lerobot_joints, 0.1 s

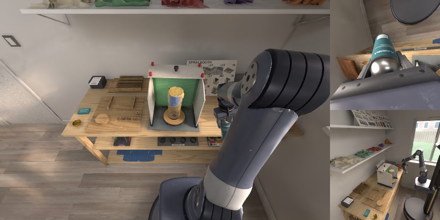R joints 16 27 99 -22 56 -9, 416 -177 221, -10 -30 -95, -12 95 -29, 65. Torso joints 583. Base. Head 0 49. Camera 19 153 786, 66 0 -75, 0 -100 0
{"j1.pos": 16.3, "j2.pos": 27.1, "j3.pos": 99.1, "j4.pos": -22.4, "j5.pos": 56.3, "j6.pos": -9.2, "grip.pos": 59, "t1.pos": 582.7, "forward.pos": 0.0, "left.pos": 0.0, "turn_left.pos": 0.0, "pan.pos": 0.1, "tilt.pos": 48.7}

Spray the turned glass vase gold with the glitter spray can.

{"j1.pos": 15.4, "j2.pos": 30.5, "j3.pos": 100.0, "j4.pos": -24.8, "j5.pos": 53.6, "j6.pos": -5.8, "grip.pos": 50, "t1.pos": 582.8, "forward.pos": 0.0, "left.pos": -0.1, "turn_left.pos": 0.0, "pan.pos": 0.1, "tilt.pos": 48.7}
